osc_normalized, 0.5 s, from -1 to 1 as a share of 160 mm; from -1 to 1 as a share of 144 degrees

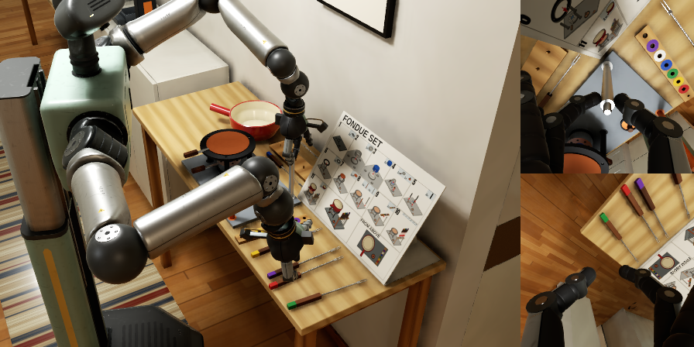R 482 -425 204, 25 23 -94, 30 90 30, 26, tips 0 -23 145, 23 102 129, 0 21 147, -23 103 129. L 576 49 161, 0 0 -100, -54 -84 0, 14, tips 0 17 145, 23 -89 140, 0 -15 147, -23 -84 143. Base. Camera 266 -1344 1135, 12 80 -59, 99 -16 -1

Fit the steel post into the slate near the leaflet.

[0.000, 0.000, 0.000, 0.000, 0.000, 0.000, 0.59, 0.000, 0.000, 0.000, 0.000, 0.000, 0.000, 0.000, 0.000, 0.000, 0.000, 0.000, 0.000, -0.002, 0.004, -0.001, 0.002, 0.002, 0.407, 0.68, 0.000, 0.024, 0.002, 0.000, -0.028, -0.020, 0.000, -0.025, 0.003, 0.000, -0.060, -0.039, 0.000, 0.000, 0.000]
